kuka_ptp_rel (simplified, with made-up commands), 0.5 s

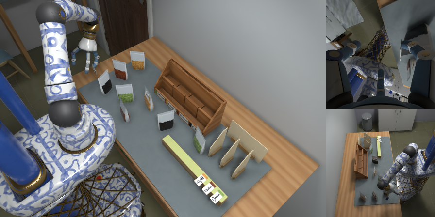R joints -60 43 -20 88 27 81 83, 301 344 201, -49 -13 -86, 55 -81 -19, 102, tips 0 -59 147, 51 30 146, -52 30 147. Torso joints 566. Base. Camera -39 -634 1078, 41 46 -79, 74 -67 0

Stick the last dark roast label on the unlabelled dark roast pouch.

PTP_REL {A1 -0.36, A2 -0.12, A3 -0.23, A4 0.27, A5 0.28, A6 -0.55, A7 1.15}
GRIP(101.8)
SET_index({index_x 0.4, index_y -1.2, index_z 0.2})
